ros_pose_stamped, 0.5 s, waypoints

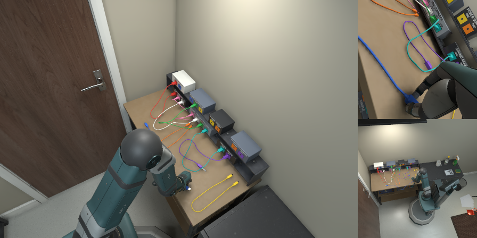R 143 -390 15, -18 -10 -98, 45 -90 1, 3, tips 15 34 124, 16 59 126, 6 44 66. Base. Camera -153 -144 977, 55 -35 -76, -51 -86 3
pose: {position: {x: 0.1426, y: -0.3904, z: 0.0153}, orientation: {x: 0.969, y: 0.227, z: -0.098, w: 0.027}}
gripper: {position: 0.0026}
thumb: {thumb_x: 0.0153, thumb_y: 0.0340, thumb_z: 0.1240}
index: {index_x: 0.0156, index_y: 0.0589, index_z: 0.1256}
middle: {middle_x: 0.0065, middle_y: 0.0444, middle_z: 0.0663}
base: {forward: 0.0000, left: 0.0000, turn_left: 0.000}

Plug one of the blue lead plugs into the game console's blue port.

pose: {position: {x: 0.1470, y: -0.3930, z: 0.0112}, orientation: {x: 0.885, y: 0.389, z: -0.235, w: 0.104}}
gripper: {position: 0.0000}
thumb: {thumb_x: 0.0155, thumb_y: 0.0395, thumb_z: 0.1221}
index: {index_x: 0.0164, index_y: 0.0535, index_z: 0.1241}
middle: {middle_x: 0.0065, middle_y: 0.0443, middle_z: 0.0633}
base: {forward: 0.0001, left: 0.0000, turn_left: 0.000}
